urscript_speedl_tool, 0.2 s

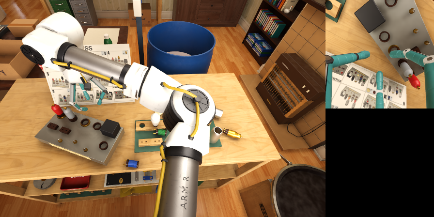R -271 492 390, -9 100 2, -99 -9 -12, 48, tips 0 -30 199, 26 15 199, -27 15 200. Base. Camera 674, 4 80 60, 100 -4 0

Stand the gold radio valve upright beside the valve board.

speedl(in_tool([0.017, -0.272, -0.032, -0.20, -0.11, 0.87]), a=5)
rq_move(185)
set_thumb([0.000, 0.000, 0.000])
set_index([0.000, 0.000, 0.000])
set_middle([0.000, 0.000, 0.000])
set_base([0.000, 0.000, 0.00])
